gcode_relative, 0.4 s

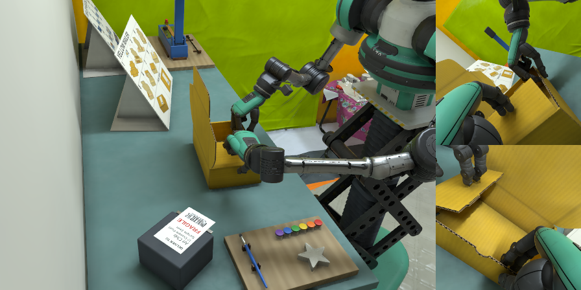R 475 -55 54, -2 11 -99, 100 1 -2, 0, tips 15 39 124, 24 52 125, 5 51 126, -10 43 56, -22 42 51. L 553 99 93, 13 -51 -85, 9 86 -50, 53, tips 15 -12 124, 23 -79 125, 6 -82 126, -10 -40 66, -22 -39 59. Base. Camera 866 864 689, -26 -79 -56, -96 29 4

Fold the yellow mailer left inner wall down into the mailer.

T1 M100 (middle) -0.3 -0.8 -1.5
T2 G91 G1 X0.3 Y-5.6 Z-6.8 A0.7 B-2.1 C0.2 S54.2
T2 M100 (index) 0.1 -1.1 0.1
T2 M100 (middle) 0.0 0.9 -1.1
